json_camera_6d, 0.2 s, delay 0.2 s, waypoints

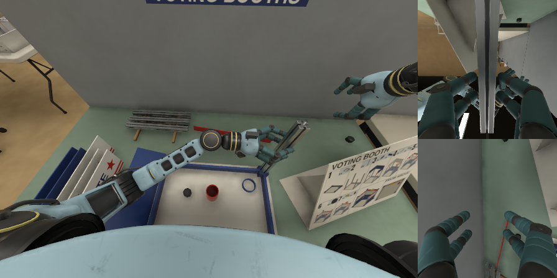R 425 -113 435, 11 4 99, -6 100 -4, 56, tips 19 -37 131, 19 36 131, -19 36 131, -19 -36 131. L 227 20 422, 100 8 -4, 9 -83 55, 34, tips 18 25 131, 19 -25 131, -19 -25 131, -19 24 131. Base. Camera 610, 0 -56 -83
{"right": {"position": [0.425, -0.113, 0.435], "rotation": [0.992, 0.053, -0.111, -0.057, 0.998, -0.037], "gripper": 0.056, "thumb": [0.019, -0.037, 0.131], "index": [0.019, 0.036, 0.131], "middle": [-0.019, 0.036, 0.131], "ring": [-0.019, -0.036, 0.131]}, "left": {"position": [0.227, 0.020, 0.422], "rotation": [-0.007, 0.550, 0.835, 0.089, -0.831, 0.549], "gripper": 0.034, "thumb": [0.018, 0.025, 0.131], "index": [0.019, -0.025, 0.131], "middle": [-0.019, -0.025, 0.131], "ring": [-0.019, 0.024, 0.131]}, "base": [0.000, 0.000, 0.000]}

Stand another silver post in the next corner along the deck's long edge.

{"right": {"position": [0.424, -0.113, 0.435], "rotation": [0.993, 0.049, -0.110, -0.054, 0.998, -0.040], "gripper": 0.057, "thumb": [0.019, -0.037, 0.131], "index": [0.019, 0.036, 0.131], "middle": [-0.019, 0.036, 0.131], "ring": [-0.019, -0.037, 0.131]}, "left": {"position": [0.202, 0.017, 0.423], "rotation": [-0.012, 0.549, 0.836, 0.090, -0.832, 0.548], "gripper": 0.037, "thumb": [0.018, 0.026, 0.131], "index": [0.019, -0.026, 0.131], "middle": [-0.019, -0.027, 0.131], "ring": [-0.019, 0.026, 0.131]}, "base": [0.000, 0.000, 0.000]}
